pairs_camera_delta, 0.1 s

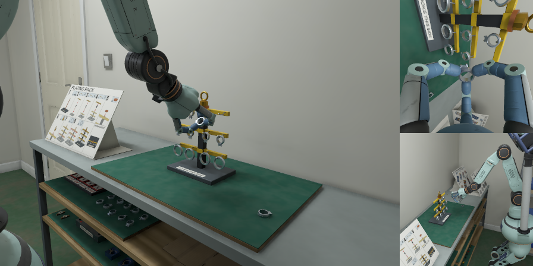R 7 -28 767, 49 48 73, 73 -68 -5, 23, tips 0 -19 131, 17 10 131, -17 10 131. Base. Camera 356, 4 -97 -23

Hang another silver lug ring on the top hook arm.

position x=-32 y=-19 z=+24 rotation rx=-3.9 ry=-8.4 rz=-20.6 grip=-15 thumb thumb_x=+0 thumb_y=+13 thumb_z=-9 index index_x=-18 index_y=-10 index_z=-14 middle middle_x=+19 middle_y=-11 middle_z=-14 | base forward=+0 left=+0 turn_left=+0.0
